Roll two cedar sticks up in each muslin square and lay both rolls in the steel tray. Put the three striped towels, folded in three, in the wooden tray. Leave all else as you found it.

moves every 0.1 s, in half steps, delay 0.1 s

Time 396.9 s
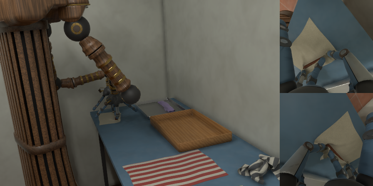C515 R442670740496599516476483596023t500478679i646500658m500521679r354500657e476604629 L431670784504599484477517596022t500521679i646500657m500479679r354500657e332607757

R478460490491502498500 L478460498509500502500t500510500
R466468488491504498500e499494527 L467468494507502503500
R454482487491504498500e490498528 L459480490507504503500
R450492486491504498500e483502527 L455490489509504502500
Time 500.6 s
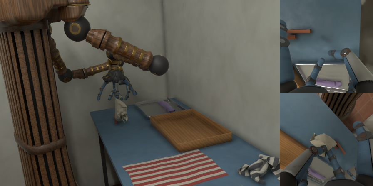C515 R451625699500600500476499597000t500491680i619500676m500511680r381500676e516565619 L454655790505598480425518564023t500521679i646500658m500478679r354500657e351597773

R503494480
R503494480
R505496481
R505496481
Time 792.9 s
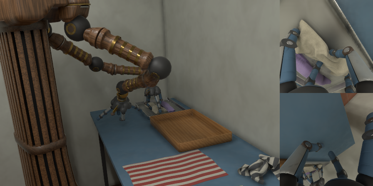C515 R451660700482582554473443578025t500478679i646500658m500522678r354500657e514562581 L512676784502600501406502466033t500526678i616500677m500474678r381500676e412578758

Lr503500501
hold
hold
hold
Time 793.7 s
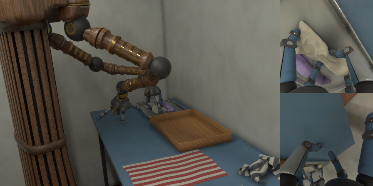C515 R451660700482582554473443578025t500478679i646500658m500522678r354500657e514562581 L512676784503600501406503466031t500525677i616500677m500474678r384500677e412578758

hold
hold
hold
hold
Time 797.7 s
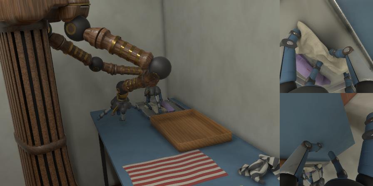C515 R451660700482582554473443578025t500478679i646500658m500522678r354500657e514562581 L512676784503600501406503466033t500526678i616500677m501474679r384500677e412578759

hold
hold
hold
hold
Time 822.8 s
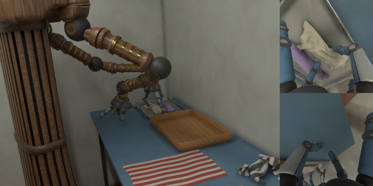C515 R452660701482582554473443578025t500478679i646500658m500522678r354500657e514562581 L511669783500600500407500463067t500544679i646500657m500457679r354500657e410578760

L496496499500496500500
L496496499
L496496499501496498500e505494504
L496496499501496498500
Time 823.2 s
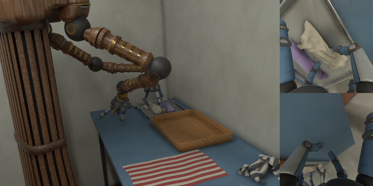C515 R452660701482582554473443578025t500478679i646500658m500522678r354500657e514562581 L511668783500600500408500460067t500544679i646500657m500457679r354500657e410578761

L496496499500496500500
hold
hold
hold
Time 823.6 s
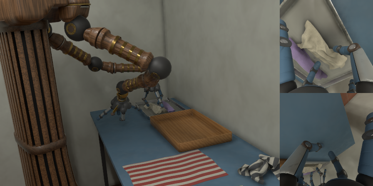C515 R452660701482582554473443578025t500478679i646500658m500522678r354500657e514562581 L511668783500600501409500458067t500544679i646500657m500457679r354500657e410578761

L497508497
L496518499
L496522499
L497520500
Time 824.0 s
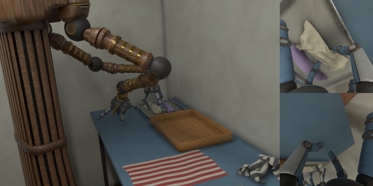C515 R452660701482582554473443578025t500478679i646500658m500522678r354500657e514562581 L511672782499600500409500458067t500544679i646500657m500457679r354500657e411578760

L497520500
L497520500
L496512499
L496500499
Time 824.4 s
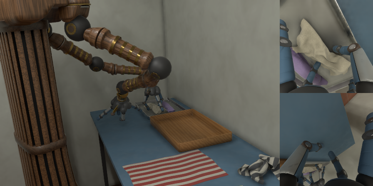C515 R452660701482582554473443578025t500478679i646500658m500522678r354500657e514562581 L511676782500600500409500458067t500544679i646500657m500457679r354500657e412578758

hold
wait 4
Lt500495500m500505500
hold
Lt500495500
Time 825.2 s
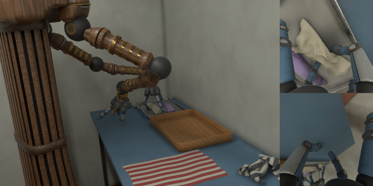C515 R452660701482582554473443578025t500478679i646500658m500522678r354500657e514562581 L511676782500600500409500458062t500541679i646500657m500459679r354500657e412578758

Lt500495500m500505500
Lt500495500m500505500
Lt500495500m500505500
Lt500495500m500505500
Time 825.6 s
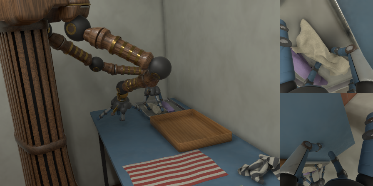C515 R452660701482582554473443578025t500478679i646500658m500522678r354500657e514562581 L511676782500600500409500458050t500534679i646500657m500465679r354500657e412578758

Lt500495500m500505500
Lt500495500m500505500
Lt500495500m500505500
Lt500494500m500506500
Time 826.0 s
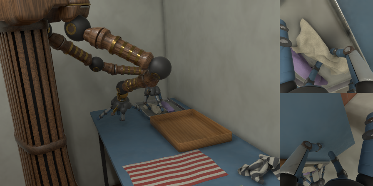C515 R452660701482582554473443578025t500478679i646500658m500522678r354500657e514562581 L511676782500600500409500458040t500529679i646500657m500469679r354500657e412578758

Lt500494500m500506500
Lt500494499m500507499
Lt500496498m500505498
Lt500492496i497500502m500511495r503500503
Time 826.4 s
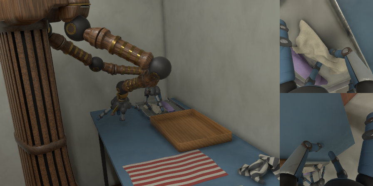C515 R451660700482582554473443578025t500478679i646500658m500522678r354500657e514562581 L511676782500600501409500458036t500527680i646500657m500471681r354500657e412578758

Li494500505r507500506
Li492500506r508500506
Li492500506r507500505
Li492500506r508500506
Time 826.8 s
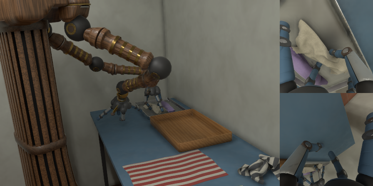C515 R452660701482582554473443578025t500478679i646500658m500522678r354500657e514562581 L511676782500600501409500458035t500526680i637500665m500471680r363500665e412578758

Li492500505r508500505
Li492500505r508500505
Li494500504r506500504
hold
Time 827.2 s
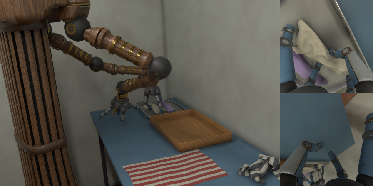C515 R452660701482582554473443578025t500478679i646500658m500522678r354500657e514562581 L511676782500600501409500458035t500526680i628500671m500471680r372500671e412578758

hold
Li499500501
Lr501500500
hold
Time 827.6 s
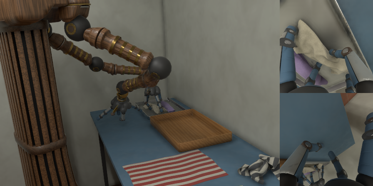C515 R452660701482582554473443578025t500478679i646500658m500522678r354500657e514562581 L511676782500600501409500458035t500526680i627500672m500471680r373500672e412578758

Li499500500
hold
hold
hold
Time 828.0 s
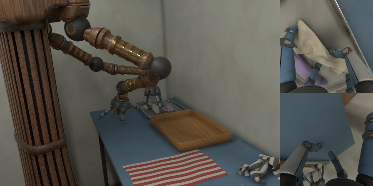C515 R452660701482582554473443578025t500478679i646500658m500522678r354500657e514562581 L511676782500600501409500458035t500526680i626500672m500471680r374500671e412578758

hold
hold
hold
hold
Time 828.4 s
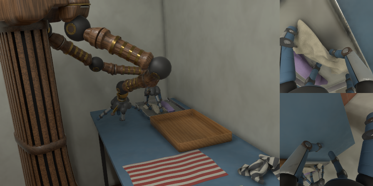C515 R452660701482582554473443578025t500478679i646500658m500522678r354500657e514562581 L511676783500600501409500458035t500526680i626500672m500471680r374500671e412578758

hold
hold
hold
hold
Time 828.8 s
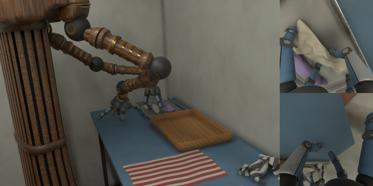C515 R452660701482582554473443578025t500478679i646500658m500522678r354500657e514562581 L511676782500600501409500458034t500526680i626500672m500471680r374500671e412578758

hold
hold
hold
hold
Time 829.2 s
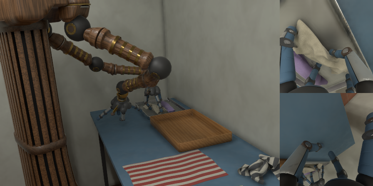C515 R452660701482582554473443578025t500478679i646500658m500522678r354500657e514562581 L511676783500600501409500458035t500526680i626500672m500471680r374500671e412578758

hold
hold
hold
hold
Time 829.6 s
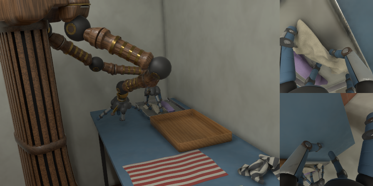C515 R452660701482582554473443578025t500478679i646500658m500522678r354500657e514562581 L511676782500600501409500458035t500526680i626500672m500471680r374500671e412578758

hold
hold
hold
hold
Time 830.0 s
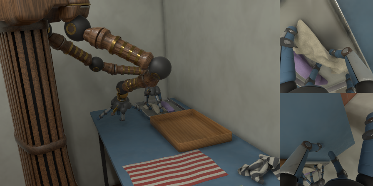C515 R452660701482582554473443578025t500478679i646500658m500522678r354500657e514562581 L511676783500600501409500458035t500526680i626500672m500471680r374500671e412578758

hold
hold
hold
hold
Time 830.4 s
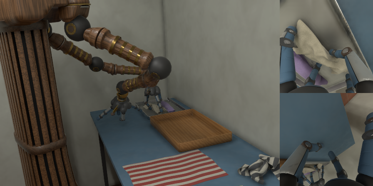C515 R452660701482582554473443578025t500478679i646500658m500522678r354500657e514562581 L511676782500600501409500458034t500525680i626500672m500472680r374500671e412578758

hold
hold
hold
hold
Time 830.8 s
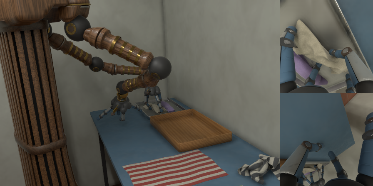C515 R452660701482582554473443578025t500478679i646500658m500522678r354500657e514562581 L511676783500600501409500458035t500526680i626500672m500471680r374500671e412578758

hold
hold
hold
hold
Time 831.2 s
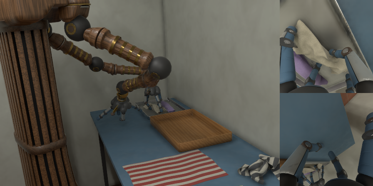C515 R452660701482582554473443578025t500478679i646500658m500522678r354500657e514562581 L511676782500600501409500458033t500525679i626500672m500472680r374500671e412579758

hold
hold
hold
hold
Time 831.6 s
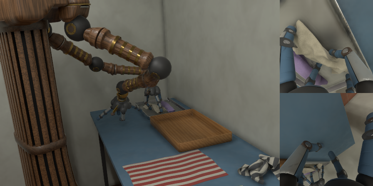C515 R452660701482582554473443578025t500478679i646500658m500522678r354500657e514562581 L511676782500600500409500458034t500525680i628500671m500472680r374500671e412578758

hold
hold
L496500499500498500500
hold
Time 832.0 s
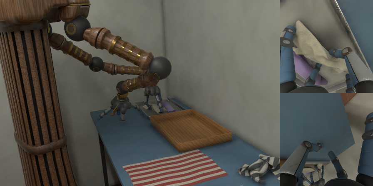C515 R452660701482582554473443578025t500478679i646500658m500522678r354500657e514562581 L511676782500600500409500458034t500525680i628500671m500472680r374500671e412578758

hold
hold
hold
hold
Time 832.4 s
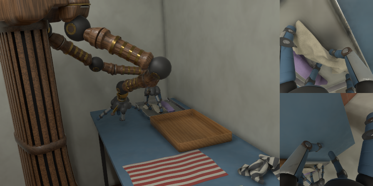C515 R452660701482582554473443578025t500478679i646500658m500522678r354500657e514562581 L511676782500600500409500458035t500525680i628500670m500471680r374500671e412579758

hold
hold
hold
hold
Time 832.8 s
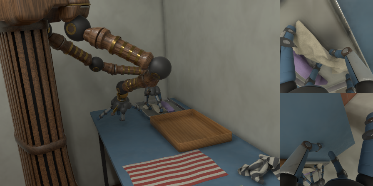C515 R452660701482582554473443578025t500478679i646500658m500522678r354500657e514562581 L511676782500600500409500458035t500525680i628500670m500471680r374500671e412579758

hold
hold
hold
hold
